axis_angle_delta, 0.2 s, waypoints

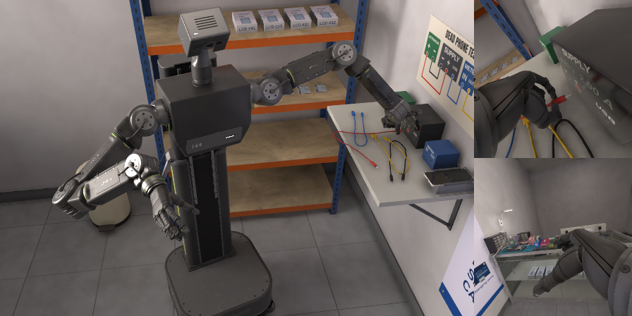R 517 -205 296, 60 61 -52, 80 -52 30, 81, tips 13 -10 103, 18 89 104, 3 90 105, -11 90 102, -24 88 86. L 136 772 31, 9 26 -96, 94 -34 0, 1, tips 14 -28 91, 19 -46 92, 6 -38 53, -9 -36 47, -18 -36 42. Base. Camera 1234 -362 1026, -74 29 -60, 39 92 -4

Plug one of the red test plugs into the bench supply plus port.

right position: 0.0 -0.1 0.0; rotation: 0.73 -0.68 0.04 0.1
left position: 0.0 0.1 0.0; rotation: -0.44 -0.16 0.88 1.1; gripper: 0.0; thumb: 0.1 -0.8 -0.4; index: -0.1 0.8 -0.5; middle: 0.0 0.0 0.0; ring: 0.0 0.1 0.1; little: 0.0 0.0 0.0
base: 0.0 0.0 0.0
